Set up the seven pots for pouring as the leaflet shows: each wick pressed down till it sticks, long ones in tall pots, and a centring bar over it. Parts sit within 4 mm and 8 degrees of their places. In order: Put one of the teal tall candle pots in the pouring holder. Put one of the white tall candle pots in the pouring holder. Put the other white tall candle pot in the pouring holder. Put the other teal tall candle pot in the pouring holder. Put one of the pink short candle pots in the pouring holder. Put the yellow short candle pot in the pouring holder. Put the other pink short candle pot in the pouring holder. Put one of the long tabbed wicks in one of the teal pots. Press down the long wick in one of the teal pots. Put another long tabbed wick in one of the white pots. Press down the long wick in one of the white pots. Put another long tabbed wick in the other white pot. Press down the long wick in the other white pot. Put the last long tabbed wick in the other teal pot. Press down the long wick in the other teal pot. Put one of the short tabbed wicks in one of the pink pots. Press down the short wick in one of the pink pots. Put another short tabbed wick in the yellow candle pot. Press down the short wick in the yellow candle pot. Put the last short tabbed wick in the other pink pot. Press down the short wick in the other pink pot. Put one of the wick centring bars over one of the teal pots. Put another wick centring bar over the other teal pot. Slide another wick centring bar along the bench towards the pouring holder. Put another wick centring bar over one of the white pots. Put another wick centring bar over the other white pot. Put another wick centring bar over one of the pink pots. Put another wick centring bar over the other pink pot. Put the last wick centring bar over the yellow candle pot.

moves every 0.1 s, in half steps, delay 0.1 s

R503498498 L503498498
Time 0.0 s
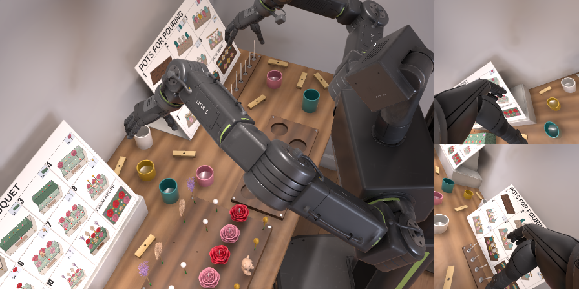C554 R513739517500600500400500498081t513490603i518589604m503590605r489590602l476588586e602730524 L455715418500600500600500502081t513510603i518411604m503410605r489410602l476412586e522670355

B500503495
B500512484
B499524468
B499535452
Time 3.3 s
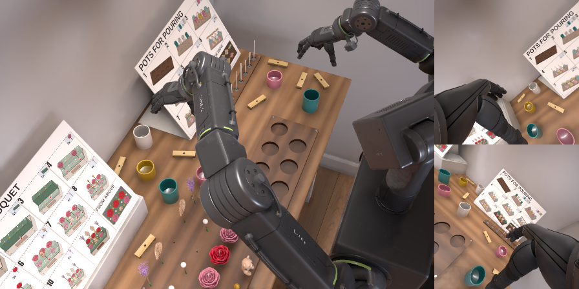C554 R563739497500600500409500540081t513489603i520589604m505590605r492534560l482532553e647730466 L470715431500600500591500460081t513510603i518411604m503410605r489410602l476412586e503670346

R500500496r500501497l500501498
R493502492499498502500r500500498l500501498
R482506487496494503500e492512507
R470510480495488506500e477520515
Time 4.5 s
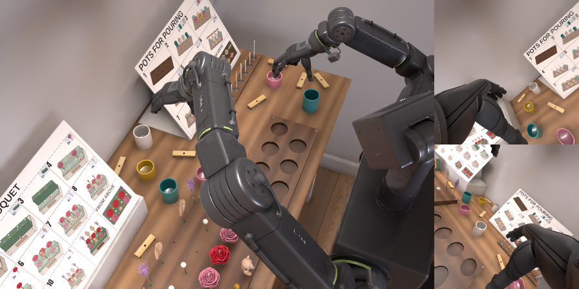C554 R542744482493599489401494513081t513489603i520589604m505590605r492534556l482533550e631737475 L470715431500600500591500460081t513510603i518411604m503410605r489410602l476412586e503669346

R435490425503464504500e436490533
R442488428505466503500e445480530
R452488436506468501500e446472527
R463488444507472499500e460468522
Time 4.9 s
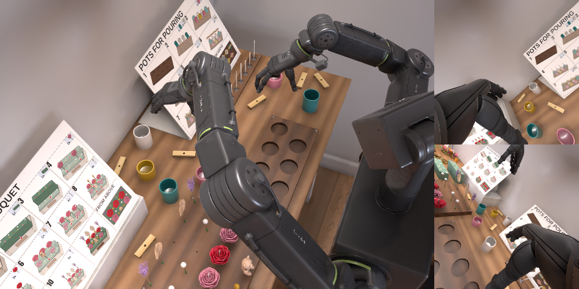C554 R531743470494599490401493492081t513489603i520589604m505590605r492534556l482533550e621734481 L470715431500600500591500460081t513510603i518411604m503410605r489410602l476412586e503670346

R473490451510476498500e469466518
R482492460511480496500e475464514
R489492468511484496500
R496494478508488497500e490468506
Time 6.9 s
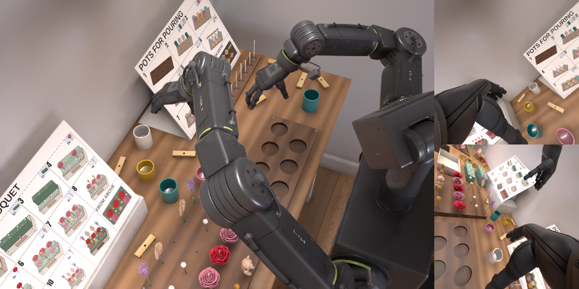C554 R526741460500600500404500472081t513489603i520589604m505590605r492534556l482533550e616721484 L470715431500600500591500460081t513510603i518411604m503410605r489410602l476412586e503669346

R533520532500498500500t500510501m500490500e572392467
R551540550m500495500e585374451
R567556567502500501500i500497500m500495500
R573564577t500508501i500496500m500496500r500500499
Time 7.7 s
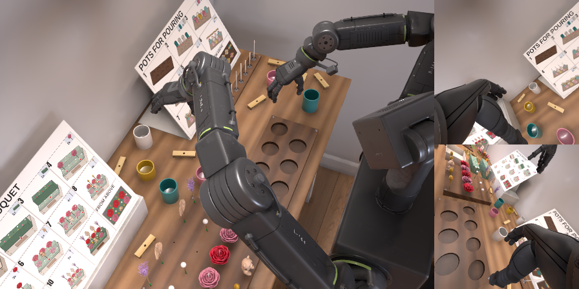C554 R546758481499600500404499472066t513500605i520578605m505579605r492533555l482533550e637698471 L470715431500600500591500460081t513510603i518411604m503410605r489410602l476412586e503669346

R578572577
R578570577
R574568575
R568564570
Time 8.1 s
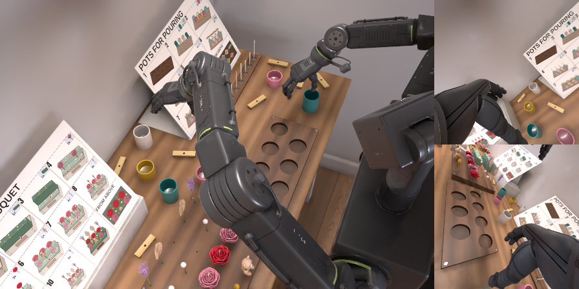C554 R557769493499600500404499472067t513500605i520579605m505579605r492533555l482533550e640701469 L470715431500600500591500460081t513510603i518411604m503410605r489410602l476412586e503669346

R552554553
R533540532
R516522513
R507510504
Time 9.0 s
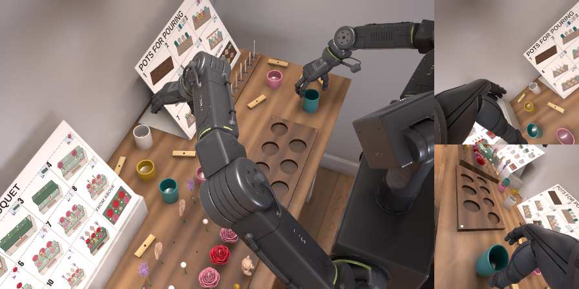C554 R565779502500600500404500472067t513500605i520579605m505579605r492533555l482533550e640704470 L470715431500600500591500460081t513510603i518411604m503410605r489410602l476412586e503669346

R499532497
R500536496
R499526497
hold
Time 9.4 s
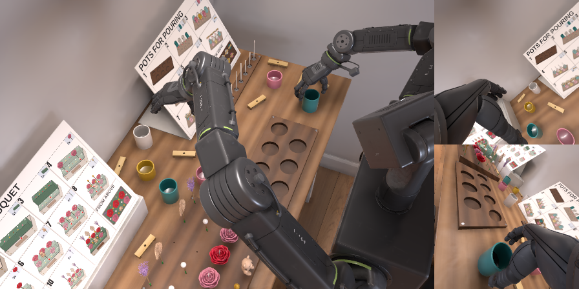C554 R565784502500600500404500473067t513500605i520579605m505579605r492533555l482533550e639706472 L470715431500600500591500460081t513510603i518411604m503410605r489410602l476412586e503669346

hold
hold
R502500496t500503500i500498500m500497500
Rt500508500i500492500m500492500
Rt500512500i500488500m500488500
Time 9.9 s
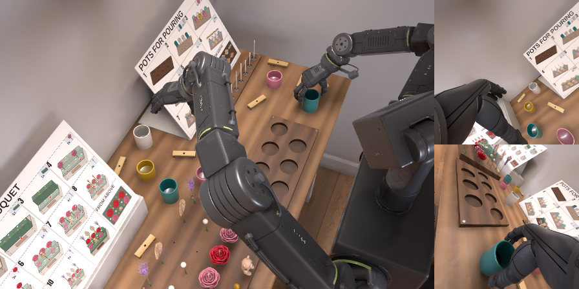C554 R565785502500600500404500473065t513501605i520578605m505578605r492533555l482533550e639706472 L470715431500600500591500460081t513510603i518411604m503410605r489410602l476412586e503669346

Rt500503500i500499500m500498500
Rt501516499i500493500m500493499r500500499l500500499
Rt500499500i501500500m500496500r500500501l501500500
Rt500510499i500494499m500493499r500501500
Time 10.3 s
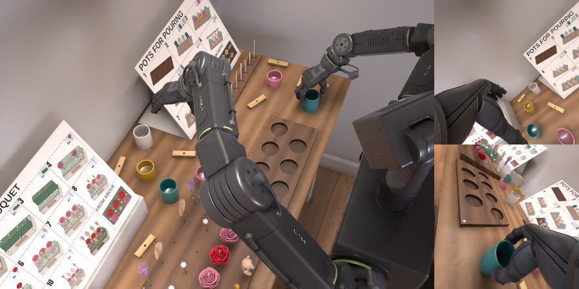C554 R565785502500600500404500473047t513511605i520571606m505570605r492533555l482533550e639706472 L470715431500600500591500460081t513510603i518411604m503410605r489410602l476412586e503669346

Rt501524495i499487498m500487497r500501498l500500498
Rt503539488i498481497m500482495r500500497l500500498
Rt503536489i498484497m500484495
R500488496t503533490i498483497m500482495r500500498l501500498
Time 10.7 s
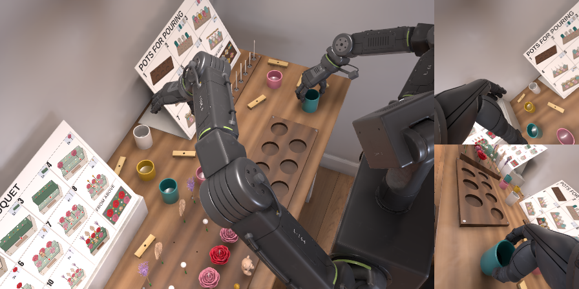C554 R565785502500600500404500473044t513512604i520568605m505568605r492534553l482533548e639706472 L470715431500600500591500460081t513510603i518411604m503410605r489410602l476412586e503669346

R494478490t502527493i499485498m500485496r500500498
R475468474t501520496i499489499m500488498r500500498l501500498
R454466454t500515498i499492500m500491499r500500498l500500498
R434466436t500511499i499494500m500493499r500500498
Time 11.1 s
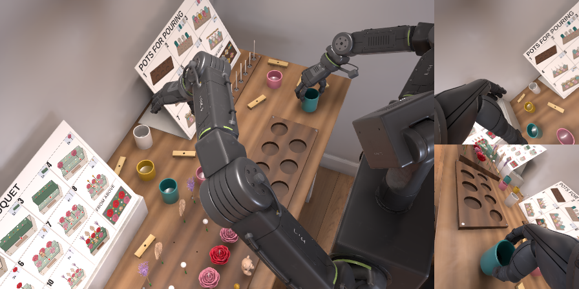C554 R563782500500600500404500473044t513511604i520568605m505568605r492534551l483533546e639705471 L470715431500600500591500460081t513510603i518411604m503410605r489410602l476412586e503669346

R422468423t500508499i499495500m500494499r500500498l500500498
R416470418t500507499i499497499m500496499r500501498l500501499
R415472415t500509499i499496499m500495499r500501499
R421482420t501515498i499494499m500493498
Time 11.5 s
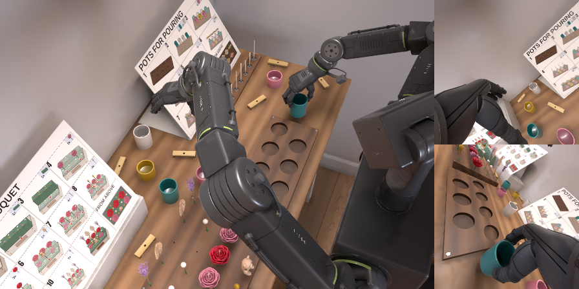C554 R550777488501600500404501473046t513510604i520568605m505568605r492534549l482533544e635704474 L470715431500600500591500460081t513510603i518411604m503410605r489410602l476412586e503669346

R430492429t501521497i499491499m500490498r500501499l500501499
R453508452i499490499
R474518471
R491518487t501519497r499501499
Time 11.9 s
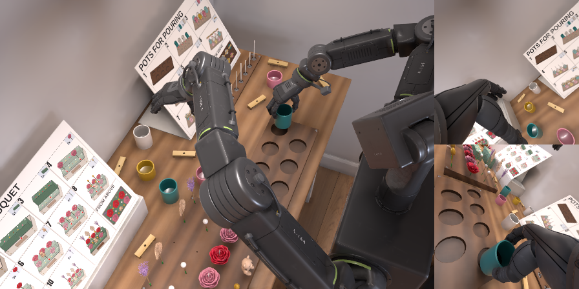C554 R539777478500600500404501473045t513511604i520568605m505568605r492535548l482535543e630708477 L470715431500600500591500460081t513510603i518411604m503410605r489410602l476412586e503669346

Rt501518497i499491499
hold
R501498498t501517498i499492500m500491499
R501498498t501516498
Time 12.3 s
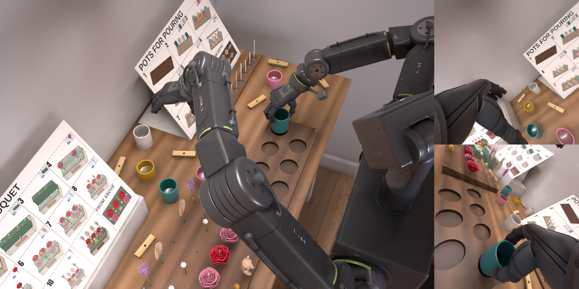C554 R539779477500600500404500473045t513511604i520568605m505568605r491536547l482535543e629708478 L470715431500600500591500460081t513510603i518411604m503410605r489410602l476412586e503669346

hold
Rm500491498
Rt500515498i499493499m500492498
R501502498501500503500
R501506498503500504500
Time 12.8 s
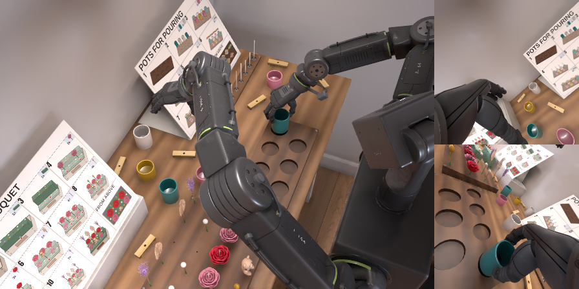C554 R539779477500600500404500473045t513510605i520568605m505568606r491536547l482535543e629708478 L470715431500600500591500460081t513510603i518411604m503410605r489410602l476412586e503669346

R501510498
R501510498
R501514498
R502516496
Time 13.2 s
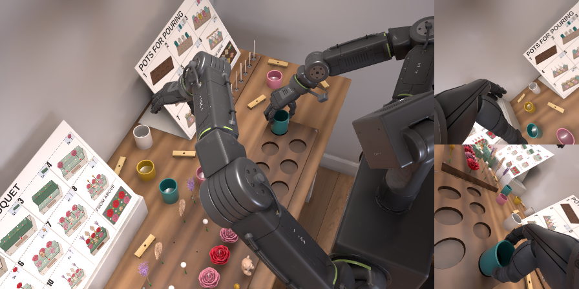C554 R539781477499600501404499473045t513510605i520568605m505568606r491536547l482535543e629709478 L470715431500600500591500460081t513510603i518411604m503410605r489410602l476412586e503669346

R502516496
R502514496
R501508498
hold
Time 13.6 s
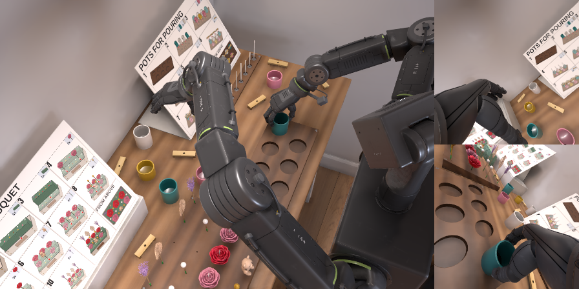C554 R539784477499600501404499473045t513510605i520568605m505568606r491536547l482535543e628710479 L470715431500600500591500460081t513510603i518411604m503410605r489410602l476412586e503669346

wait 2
R501500498t500511499i499495500m500494499
Rt500504500i500498500m500498500
Rt500499500i500501500m500501500
Rt500499500i500501500m500501500
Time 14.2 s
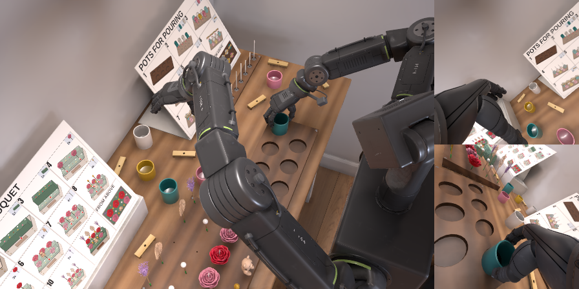C554 R539784477499600501404499473046t513510605i520569605m505569606r491536547l482535543e628710479 L470715431500600500591500460081t513510603i518411604m503410605r489410602l476412586e503669346

Rt500498500i500502500m500502500
Rt500498500i500502500m500502500
R500488496t500494500i500506500m500505500r500499501l500500501
R500472496t500491500i500509500m500509500r500499504l500499503
R499442497r500499503
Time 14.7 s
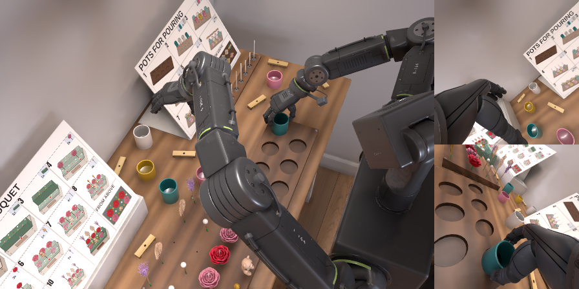C554 R539783477499600501404499473059t513504605i520575606m505574606r491535548l482534544e628709478 L470715431500600500591500460081t513510603i518411604m503410605r489410602l476412586e503669346

R493422496i500504500r500499506l501499505
R464428487500504500500t500499500
R431450477500508500500l501499503
R403482470500512500500r500500502
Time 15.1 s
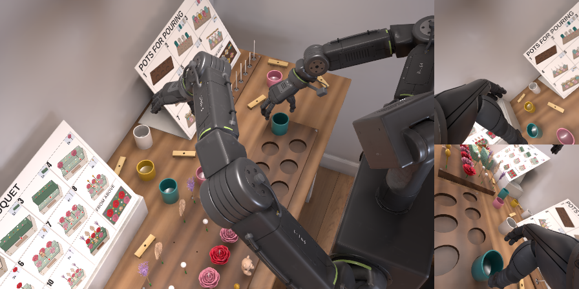C554 R534772476499600501403499474067t513499605i520579606m505579606r491534554l482533549e628710479 L470715431500600500591500460081t513510603i518411604m503410605r489410602l476412586e503669346

R389504467500516500500l500500501
R384518464500516500500l500500501
R384522464500516500500
R388522464500514500500
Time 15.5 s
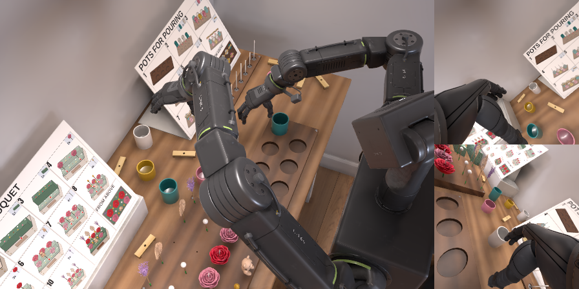C554 R515774471500600501402500482067t513500605i520579606m505579606r491534555l482533550e612728484 L470715431500600500591500460081t513510603i518411604m503410605r489410602l476412586e503669346

R398522467499514502500
R424522473
R454522481502506501500
R479514489
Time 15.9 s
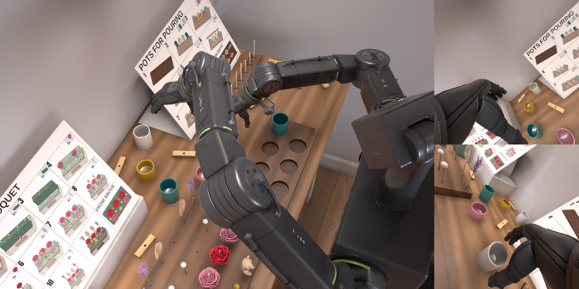C554 R501778466500600500401500489067t513500605i520579606m505579606r491534555l482533550e597740484 L470715431500600500591500460081t513510603i518411604m503410605r489410602l476412586e503669346

R492506494502502501500
hold
R501500498
hold
hold
